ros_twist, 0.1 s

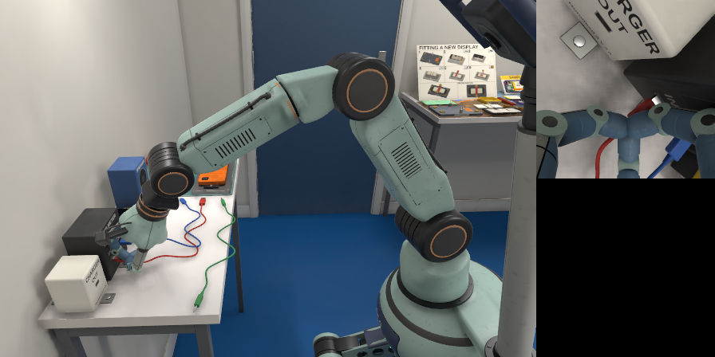R 624 41 34, 49 -9 -87, 29 -92 26, 0, tips 0 -5 133, 7 5 131, -6 6 134. Base. Camera 352 607 516, -3 -88 -47, -100 4 -2

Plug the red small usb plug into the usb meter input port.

twist: {linear: {x: 0.008, y: -0.001, z: -0.002}, angular: {x: 0.00, y: 0.00, z: 0.00}}
gripper: {position: 0.001}
thumb: {thumb_x: 0.000, thumb_y: 0.015, thumb_z: -0.014}
index: {index_x: -0.014, index_y: -0.010, index_z: -0.019}
middle: {middle_x: 0.015, middle_y: -0.009, middle_z: -0.019}
cmd_vel: {linear: {x: 0.000, y: 0.000}, angular: {z: 0.00}}
